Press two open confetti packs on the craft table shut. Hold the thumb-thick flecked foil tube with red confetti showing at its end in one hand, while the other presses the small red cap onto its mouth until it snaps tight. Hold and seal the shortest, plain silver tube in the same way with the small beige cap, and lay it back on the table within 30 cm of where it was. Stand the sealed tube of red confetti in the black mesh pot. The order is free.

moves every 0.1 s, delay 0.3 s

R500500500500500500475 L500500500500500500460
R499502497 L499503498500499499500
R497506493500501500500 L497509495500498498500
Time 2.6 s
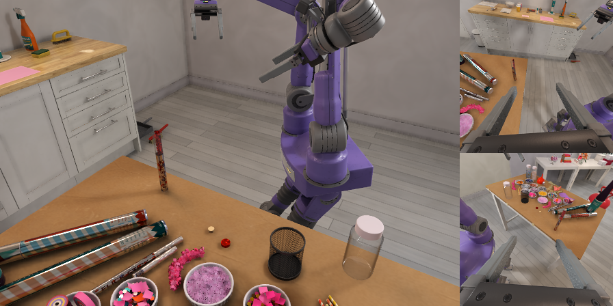C533 R485581556508560421401496487080e579569596 L528576459434559547545480587080e580571526

R493513484501502500500 L494520490500495495500
R489520473501503500500 L491531485500492492500
R485527464501504500500 L489541479499489489500
R482531459501505500500 L487548475498487487500
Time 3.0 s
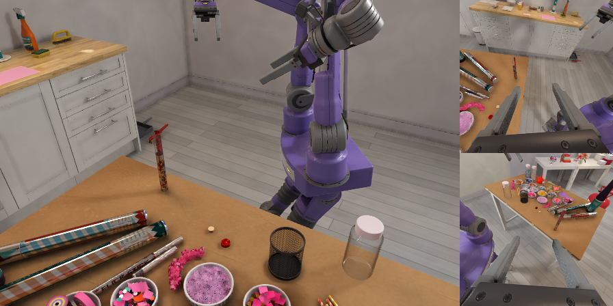C533 R484583554507560421401497488059e579569596 L527578457434560545542479588058e580571526

R481533456501505500500 L485552473498486488500
R480534455500505500500 L485553473497485489500
R481534455500506500500 L485552473496485489500
R481534455500506500500 L486551473496486490500
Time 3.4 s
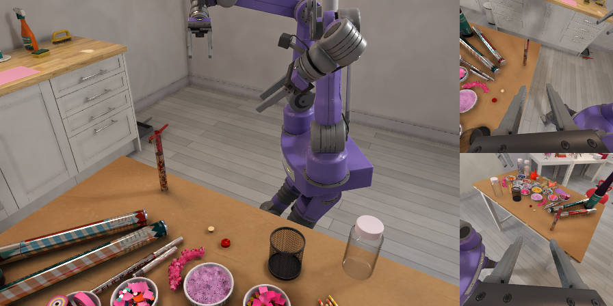C533 R478595538503562421400497494055e578569598 L522597448439571534523475594040e581571526

R481534455499506500500 L486551472495486492500
R480534455498505500500 L485552472494486493500
R480534455498505500500 L485551473493486494500
R480533455498505500500 L485551473493486496500
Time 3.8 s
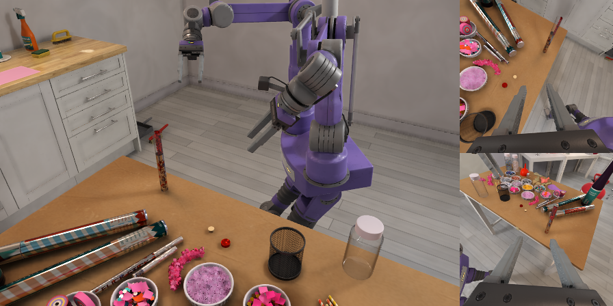C533 R469609519497562421400498502055e572569598 L515619437445581518499478598040e583570524

R481533455497506500500 L485550473493487497500
R481533455496506499500 L485550472492487498500
R483531458497505499500 L486547474492488499500
R484528463497504500500 L488541478493490500500
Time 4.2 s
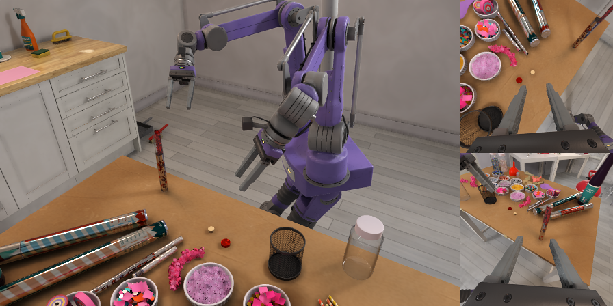C533 R461624500492559420400498509055e561571594 L509642425449586499478488597040e583570520

R488521472497503500500 L491531483495492500500
R492513481 L494520489497495500500
R496507491499501500500 L498510494498497500500
R499502497
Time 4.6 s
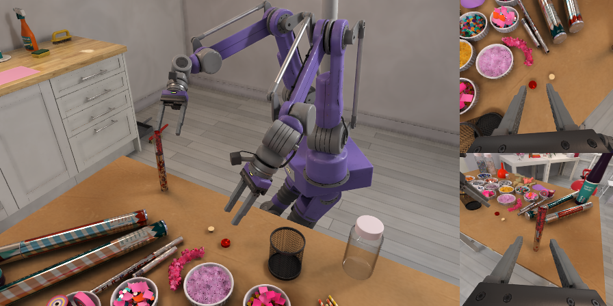C533 R454637482487555418401500516055e550575586 L503661414451585482462498593040e579569511

hold
hold
R500500500500500500487 L499500500
R500501498 L499503500
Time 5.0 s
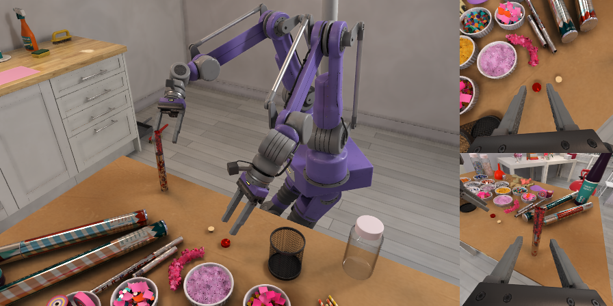C533 R452639479486554417401500517055e546577583 L502665412452585478459500591040e577570507

R499502496 L498506499
R499504493 L497511498
R498505489 L496516497
R497506486 L495521497
